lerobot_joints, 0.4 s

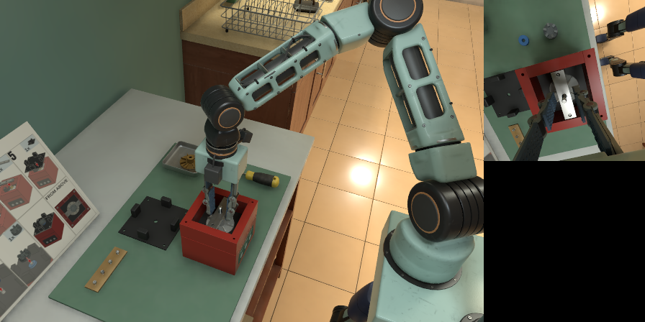R joints 54 49 74 115 -55 63 -44, 464 7 151, 0 0 -100, -100 0 0, 36. Torso joints 430. Base. Camera 223 575 855, 24 -70 -67, -93 -36 5
{"j1.pos": 53.7, "j2.pos": 48.9, "j3.pos": 74.2, "j4.pos": 114.5, "j5.pos": -54.8, "j6.pos": 62.5, "j7.pos": -43.7, "grip.pos": 26, "t1.pos": 429.8, "forward.pos": 0.0, "left.pos": 0.0, "turn_left.pos": 0.0}

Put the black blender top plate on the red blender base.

{"j1.pos": 53.3, "j2.pos": 47.0, "j3.pos": 77.0, "j4.pos": 108.0, "j5.pos": -50.2, "j6.pos": 68.2, "j7.pos": -48.0, "grip.pos": 56, "t1.pos": 429.7, "forward.pos": 0.0, "left.pos": 0.0, "turn_left.pos": 0.0}
